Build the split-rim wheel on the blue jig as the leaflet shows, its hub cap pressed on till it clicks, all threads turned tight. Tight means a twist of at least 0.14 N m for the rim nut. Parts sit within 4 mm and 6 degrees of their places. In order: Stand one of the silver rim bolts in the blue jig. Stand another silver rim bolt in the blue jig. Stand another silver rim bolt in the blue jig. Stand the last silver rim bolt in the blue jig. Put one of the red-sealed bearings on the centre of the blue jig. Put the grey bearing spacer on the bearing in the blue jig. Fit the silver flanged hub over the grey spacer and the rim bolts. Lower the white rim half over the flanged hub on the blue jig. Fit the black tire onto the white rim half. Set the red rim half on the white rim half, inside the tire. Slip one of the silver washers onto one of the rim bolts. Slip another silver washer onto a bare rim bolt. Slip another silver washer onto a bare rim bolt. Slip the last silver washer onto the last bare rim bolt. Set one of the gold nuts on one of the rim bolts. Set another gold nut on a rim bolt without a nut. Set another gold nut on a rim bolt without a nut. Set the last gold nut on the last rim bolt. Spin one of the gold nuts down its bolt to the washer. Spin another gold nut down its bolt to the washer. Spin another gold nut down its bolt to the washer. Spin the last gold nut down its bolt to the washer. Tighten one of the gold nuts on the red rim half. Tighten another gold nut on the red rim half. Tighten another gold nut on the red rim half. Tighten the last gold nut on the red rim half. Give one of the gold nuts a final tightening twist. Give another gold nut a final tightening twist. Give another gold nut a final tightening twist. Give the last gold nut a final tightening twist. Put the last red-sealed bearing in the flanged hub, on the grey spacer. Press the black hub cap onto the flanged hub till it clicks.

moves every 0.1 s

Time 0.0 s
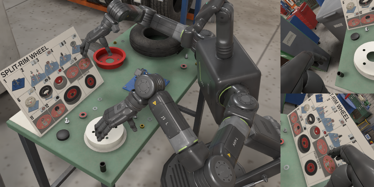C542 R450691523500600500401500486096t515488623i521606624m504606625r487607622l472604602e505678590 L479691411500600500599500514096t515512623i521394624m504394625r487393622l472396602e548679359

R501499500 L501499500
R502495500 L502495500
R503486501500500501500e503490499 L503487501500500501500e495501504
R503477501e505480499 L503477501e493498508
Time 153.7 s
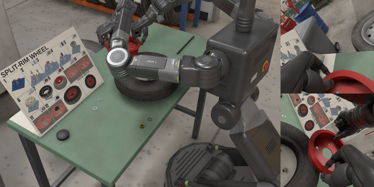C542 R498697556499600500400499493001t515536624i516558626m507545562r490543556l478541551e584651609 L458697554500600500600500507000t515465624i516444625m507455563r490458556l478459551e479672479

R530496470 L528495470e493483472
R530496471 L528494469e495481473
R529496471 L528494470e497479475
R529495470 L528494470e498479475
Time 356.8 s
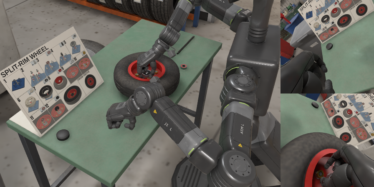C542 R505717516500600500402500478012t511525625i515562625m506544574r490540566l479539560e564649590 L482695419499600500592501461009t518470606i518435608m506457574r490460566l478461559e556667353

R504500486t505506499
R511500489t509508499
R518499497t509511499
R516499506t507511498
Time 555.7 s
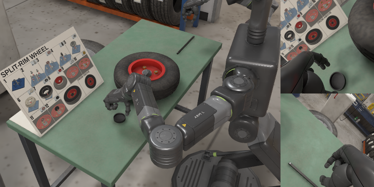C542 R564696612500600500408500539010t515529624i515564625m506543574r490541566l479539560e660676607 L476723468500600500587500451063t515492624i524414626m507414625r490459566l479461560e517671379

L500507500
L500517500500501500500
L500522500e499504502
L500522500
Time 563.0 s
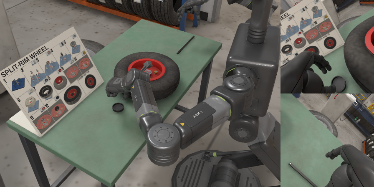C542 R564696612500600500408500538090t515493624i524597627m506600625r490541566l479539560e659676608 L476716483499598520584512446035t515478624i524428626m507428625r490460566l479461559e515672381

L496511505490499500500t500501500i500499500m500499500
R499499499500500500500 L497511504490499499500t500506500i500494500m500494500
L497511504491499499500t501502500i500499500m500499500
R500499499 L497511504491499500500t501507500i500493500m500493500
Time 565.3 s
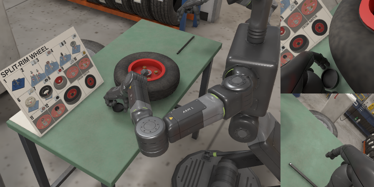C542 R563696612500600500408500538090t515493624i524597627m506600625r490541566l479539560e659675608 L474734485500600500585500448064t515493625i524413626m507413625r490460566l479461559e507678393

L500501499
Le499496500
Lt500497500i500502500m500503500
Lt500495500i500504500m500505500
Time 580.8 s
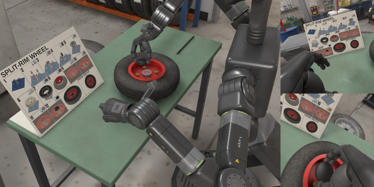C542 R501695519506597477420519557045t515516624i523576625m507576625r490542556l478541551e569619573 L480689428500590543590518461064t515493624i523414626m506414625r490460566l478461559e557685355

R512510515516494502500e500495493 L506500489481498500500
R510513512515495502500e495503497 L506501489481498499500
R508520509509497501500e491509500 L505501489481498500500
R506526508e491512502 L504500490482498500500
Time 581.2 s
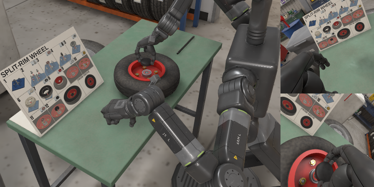C542 R505701524504600497416505554045t515516624i523576625m507576625r490542556l478541551e567619572 L482690421499599517591507460064t515493624i523414626m506414625r490460566l478461559e554680355

R504529506e488521507 L504500492485498500500
R502528503500500500500e486525507 L504501494489499499500
R501519501e489517502 L502500497494500500500
Re495507500 L501499500497500500500
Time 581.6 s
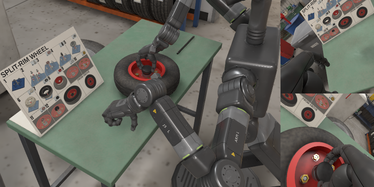C542 R506712526505600497416505554045t515516624i523576625m507576625r490542556l478541551e563627575 L483691418500600500592501461064t515493624i523414626m506414625r490460566l478461559e552677355

hold
hold
hold
hold
hold
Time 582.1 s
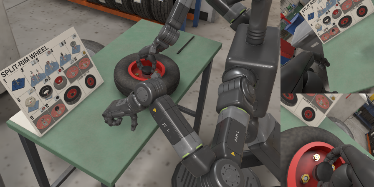C542 R506712526505600497416505554045t515516624i523576625m507576625r490542556l478541551e563628575 L483691418500600499592500461064t515493624i523414626m506414625r490460566l478461559e551676355

R500499501
hold
R500500501
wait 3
R501502500500500501500t502519496i500491498m499489497
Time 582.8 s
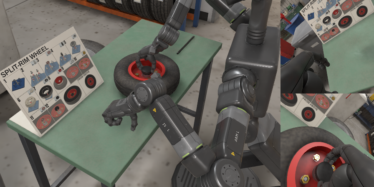C542 R506712526505600497416505554045t515516624i523576625m507576625r490542556l478541551e563628575 L483691418500600499592500461064t515493624i523414626m506414625r490460566l478461559e551676355

R501505500499499501500t503532492i499484497m499483495r500500501
R501506500499499501500t504542486i498479495m499479492r500501500
R501505501
R501505501t504543485i498479495m500478493
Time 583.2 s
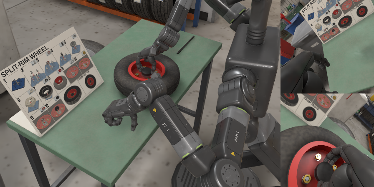C542 R506714526503600497415505553043t515516624i524575625m506575625r490543557l478542551e562629575 L483691418500600500592500461064t515493624i523414626m506414625r490460566l478461559e551676355

R501505501
Rr500500499
hold
hold
R501502500
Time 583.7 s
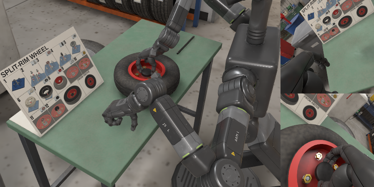C542 R506716526503600497415505553043t515517624i525575625m507575625r490543556l478541551e562630575 L483691418500600500592500461064t515493624i523414626m506414625r490460566l478461559e551676355

R501504500
R501505501
R501507501
R501508501
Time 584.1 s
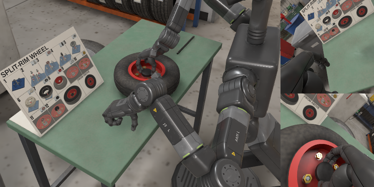C542 R506716526503600497415504553043t514517624i525574625m507575625r490543556l478541551e561630575 L483691418500600500592500461064t515493624i523414626m506414625r490460566l478461559e551676355

R501508500e495510501
R501509500
Rt506543485m499477492
Rt505543484i497478494m499478492
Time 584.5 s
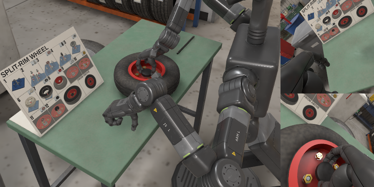C542 R506717526502600497415504553043t514517624i525574625m507575625r490543556l478541551e561632576 L483691418500600500592500461064t515493624i523414626m506414625r490460566l478461559e551676355

hold
R501508501500500499500
R501506501
R501503500
R501501500
R501499500 L500499501
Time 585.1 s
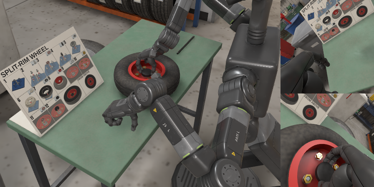C542 R506716526503600497415505553043t514517624i524574625m506575625r490543556l478541551e561632576 L483691418500600500592500461064t515493624i523414626m506414625r490460566l478461559e551676355

R501498500
R501498500
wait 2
Rt502523495i498489498m500489497
Rt500499500i500499500m500499500
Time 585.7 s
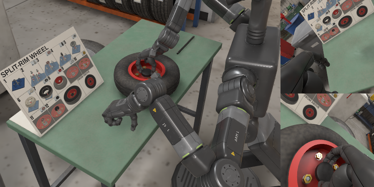C542 R506716526504600497415505553043t514516624i524575625m506575625r490543556l478541551e561632576 L483691418500600499592500461064t515493624i523414626m506414625r490460566l478461559e551676355

Ri500501500m500501500
Rt500499500i500501500m500501500
Rt500499500i500502500m500501500
Rt501498500i500502500m500502500
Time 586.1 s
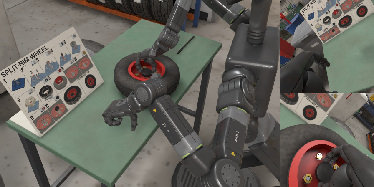C542 R506716526503600497415505553049t514514624i524577625m506578626r490543556l478541551e561632576 L483691418500600500592500461064t515493624i523414626m506414625r490460566l478461559e551676355

Rt501493500i500508500m500508500r500499504l500499501
R501499501i500508500m500511499l501498505
Rt501496500i499505500m500506500r500497504l500499504
Rm501500500r500499505l500499502
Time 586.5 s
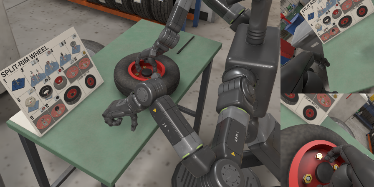C542 R506716526503600497415505553064t515507624i524585625m506587625r490540561l478540555e561631576 L483691418500600500592500461064t515493624i523414626m506414625r490460566l478461559e551676355

Rt500501500m500497500r500499505l500500502
R501499501t500501500m500498500r500500504
hold
Rr500500501l500500502
Rr500500501
hold
Rl501500501
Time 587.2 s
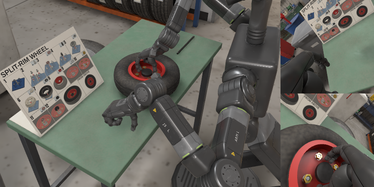C542 R506716526503600497415505553062t515508624i523585625m506585625r490540566l478540558e561631576 L483691418500600499592500461064t515493624i523414626m506414625r490460566l478461559e551676355

R501496502
R503482505
R506468512
R513470527500498501500
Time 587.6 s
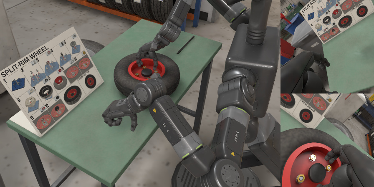C542 R507707529503600497415504553062t515508624i523585625m506585625r490540566l479540559e565628578 L483691418500600500592500461064t515493624i523414626m506414625r490460566l478461559e551676355

R519480543501497501500
R523490552501497500500e544498539
R522493555500497500500e548503539
R521494555500497500500e550509537
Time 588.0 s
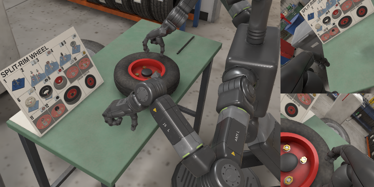C542 R516703550502600497413503549062t515508624i523585625m506585625r490540566l479540559e583627595 L483691418500600500592500461064t515493624i523414626m506414625r490460566l478461559e551676355

R520494554501497501500e551512533
R519494554
R520494554501498500500e553525529
R523495553501498500500e553534526
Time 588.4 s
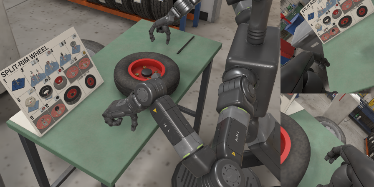C542 R524701573502600498411502546062t515508624i523585625m506585625r490540566l479540559e605635608 L483691418500600500592500461064t515493624i523414626m506414625r490460566l478461559e552677355

R527495552501498500500e557534521
R532495549500498501500e558537514
R535494545500497501500e558541509
R539494541501497500500
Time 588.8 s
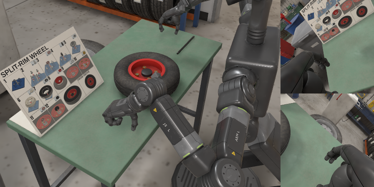C542 R538699593500600498410501543062t515508624i523585625m506585625r490540566l479540559e630651615 L483691418500600500592500461064t515493624i523414626m506414625r490460566l478461559e551677355

R543494539501498500500
R545495536501498500500
R546495533501497500500i500501500m500501500
R541495529
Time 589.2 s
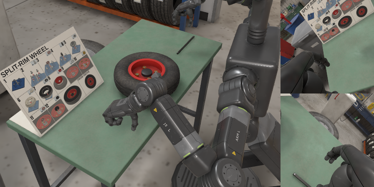C542 R557697607500600499408500539062t515508624i523585625m506585625r490540566l479540559e651669611 L483691418500600500592500461064t515493624i523414626m506414625r490460566l478461559e552676355

R534496524501498500500e526533486
R519498514e513520492
R506499505
hold
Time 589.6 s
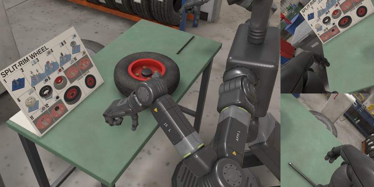C542 R564696612499600500408499538062t515508624i523586625m506586625r490540566l479540559e659679608 L484691418500600499592500461064t515493624i523414626m506414625r490460566l478461559e552677355

hold
hold
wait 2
R498500500
hold
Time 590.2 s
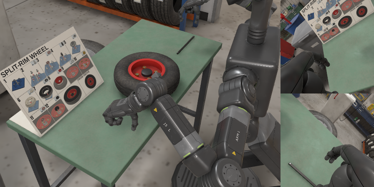C542 R564696612500600500408500538062t515508624i523586625m506586625r490540566l479540559e658678608 L483691418500600499592500461064t515493624i523414626m506414625r490460566l478461559e552676355

hold
hold
hold
hold
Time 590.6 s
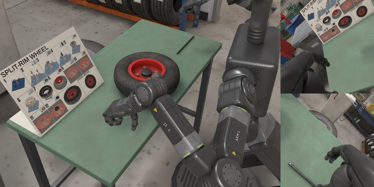C542 R563696612500600500408500538062t515508624i523586625m506586625r490540566l479540559e658678608 L483691418500600499592500461064t515493624i523414626m506414625r490460566l478461559e552676355

hold
hold
hold
hold
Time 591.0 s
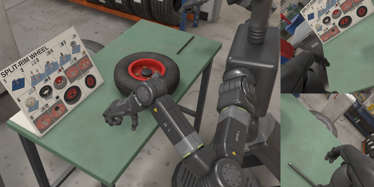C542 R563696612500600500408500538062t515508624i523586625m506586625r490540566l479540559e658678608 L483691418500600499592500461064t515493624i523414626m506414625r490460566l478461559e552676355

done
